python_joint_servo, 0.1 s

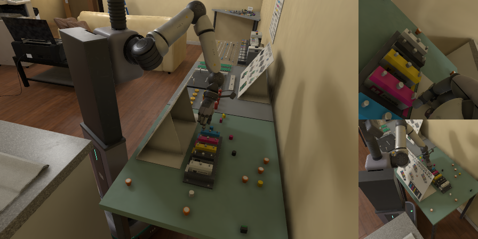R joints 122 -2 -42 128 17 -31 115, 199 -385 917, 1 -2 -100, -96 -27 0, 25, tips 13 11 104, 13 62 105, 5 36 62, -8 34 55. Torso joints 828. Base. Camera -425 -857 1465, 58 60 -56, 73 -69 2
arm.servo_j([2.122, -0.029, -0.741, 2.230, 0.288, -0.533, 2.011])
arm.gripper.move(0.025)
arm.move_thumb(0.013, 0.011, 0.104)
arm.move_index(0.013, 0.062, 0.105)
arm.move_middle(0.005, 0.036, 0.062)
arm.move_ring(-0.008, 0.034, 0.055)
torso.move(0.828)
base.move(0.000, 0.000, 0.000)

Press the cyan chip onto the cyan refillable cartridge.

arm.servo_j([2.114, -0.175, -0.633, 2.083, 0.369, -0.799, 2.185])
arm.gripper.move(0.017)
arm.move_thumb(0.014, 0.020, 0.103)
arm.move_index(0.014, 0.056, 0.104)
arm.move_middle(0.005, 0.036, 0.061)
arm.move_ring(-0.008, 0.034, 0.054)
